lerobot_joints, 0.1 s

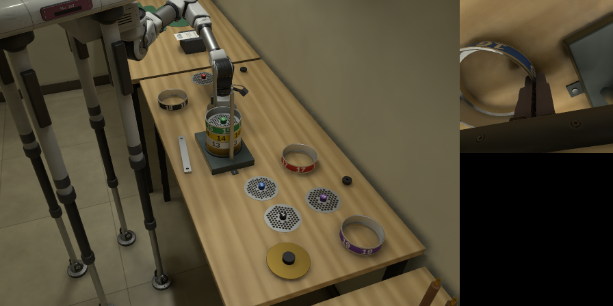R joints -28 95 113 136 103 70 -73, 496 -188 32, 0 0 -100, -58 -81 0, 2. Torso joints 663. Base. Camera -383 -1276 1034, 49 58 -65, 77 -64 0
{"j1.pos": -28.1, "j2.pos": 95.4, "j3.pos": 112.9, "j4.pos": 135.9, "j5.pos": 102.9, "j6.pos": 70.3, "j7.pos": -73.2, "grip.pos": 2, "t1.pos": 663.4, "forward.pos": 0.0, "left.pos": 0.0, "turn_left.pos": 0.0}

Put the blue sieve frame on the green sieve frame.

{"j1.pos": -28.2, "j2.pos": 98.1, "j3.pos": 108.2, "j4.pos": 136.5, "j5.pos": 98.0, "j6.pos": 71.7, "j7.pos": -69.9, "grip.pos": 0, "t1.pos": 663.6, "forward.pos": -0.1, "left.pos": -0.1, "turn_left.pos": 0.0}
